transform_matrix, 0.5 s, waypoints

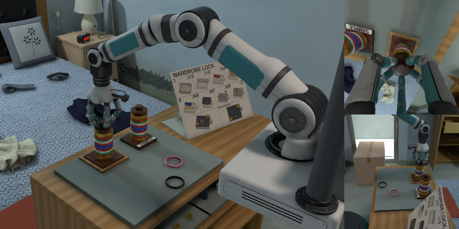R 751 3 188, 0 0 -100, 71 70 0, 41, tips 0 -29 146, 27 -8 147, 17 23 147, -17 23 146, -27 -9 146. Base. Camera -166 942 908, 49 -74 -47, -82 -57 5
matrix: -0.701 0.713 0.001 0.751 0.713 0.701 -0.003 0.003 -0.003 -0.001 -1.000 0.188; gripper: 0.041; thumb: 0.000 -0.029 0.146; index: 0.027 -0.008 0.147; middle: 0.017 0.023 0.147; ring: -0.017 0.023 0.146; little: -0.027 -0.009 0.146
base: 0.000 0.000 0.000

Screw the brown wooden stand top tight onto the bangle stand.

matrix: -0.756 0.655 0.000 0.750 0.655 0.756 -0.004 0.003 -0.003 -0.003 -1.000 0.187; gripper: 0.030; thumb: 0.000 -0.022 0.146; index: 0.021 -0.007 0.147; middle: 0.013 0.017 0.147; ring: -0.013 0.017 0.146; little: -0.021 -0.006 0.146
